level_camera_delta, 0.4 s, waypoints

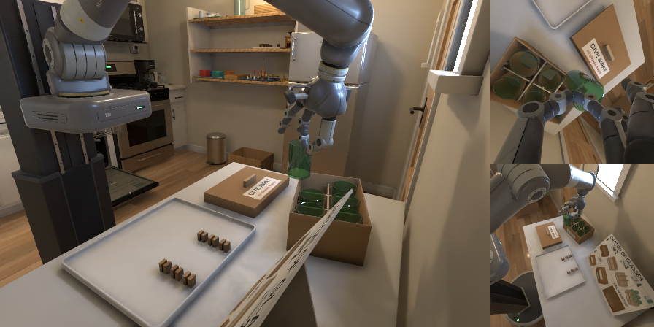R 164 200 641, -11 96 27, -33 -29 90, 0, tips 0 -10 175, 30 94 176, 0 10 177, -30 94 176. Base. Camera 421, 1 36 93, 100 -1 0

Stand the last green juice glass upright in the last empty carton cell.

R559501521500484499500t500518490i500501500m500470483r500500500 B500500500
